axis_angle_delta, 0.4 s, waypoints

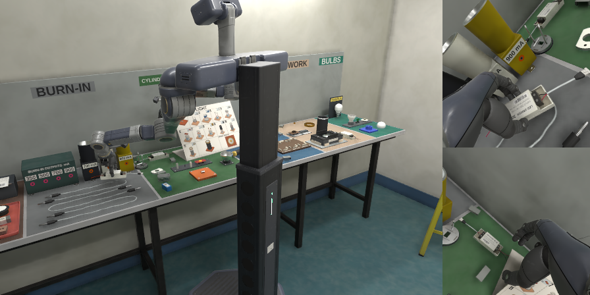R 606 -149 217, -1 0 -100, 98 -21 -1, 57, tips 15 11 124, 24 83 125, 6 82 125, -10 40 66, -22 39 60. L 619 200 61, 0 -1 -100, -78 63 0, 39, tips 15 -19 124, 23 -73 126, 6 -73 125, -10 -40 61, -21 -40 55. Base. Camera -749 950 733, 61 -71 -36, -76 -65 -3

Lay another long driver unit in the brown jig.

right position: 5.8 0.9 -7.0; rotation: -0.03 -0.09 -1.00 5.2; gripper: 5.7; thumb: 0.0 0.1 0.0; index: 0.0 0.0 0.0; middle: 0.0 -0.1 0.0; ring: 0.0 -0.1 0.0; little: 0.0 0.0 0.1
left position: -4.6 -3.9 6.0; rotation: 0.02 -0.02 -1.00 5.3; gripper: 2.4; thumb: 0.1 -1.7 -0.4; index: -0.1 0.8 -0.2; middle: 0.0 0.9 -0.2; ring: 0.0 -0.1 -0.4; little: 0.0 -0.1 -0.3
base: 0.0 0.0 0.0
